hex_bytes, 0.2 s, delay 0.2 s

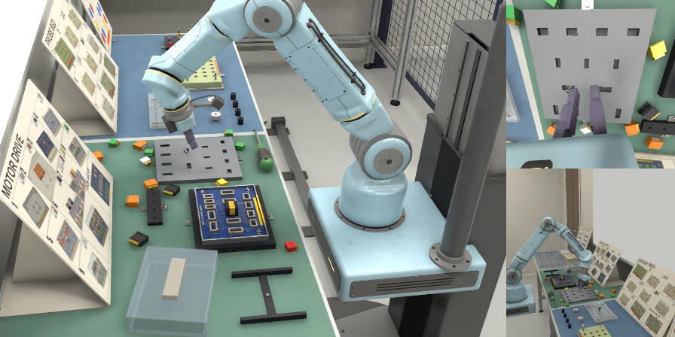R -118 791 1329, 30 95 12, 38 0 -93, 17. Base. Camera 852, 2 54 84, 100 -4 0

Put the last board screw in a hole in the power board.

78376C7C971E8B899CCF0800800800
